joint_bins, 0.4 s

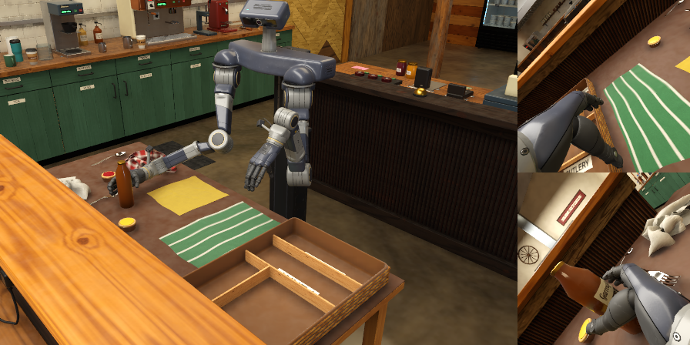R joints -33 38 94 60 65 -58 -30, 649 -196 92, 64 77 0, 77 -64 0, 89, tips 15 -5 124, 21 98 126, 4 100 125, -12 100 122, -28 100 105. L joints 48 25 -18 128 27 -115 -9, 388 313 212, 0 0 -100, -100 0 0, 96, tips 15 12 123, 21 -106 124, 4 -106 125, -13 -107 122, -28 -104 102. Torso joints 648. Base. Camera 1407 1358 964, -63 -64 -44, -72 70 0

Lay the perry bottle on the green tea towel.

128 128 128 128 128 128 128 192 128 133 128 128 124 128 128 123 128 128 123 128 129 128 128 128 128 128 128 128 128 128 255 128 128 128 128 128 128 128 128 128 128 128 128 128 128 128 128 128 128 128
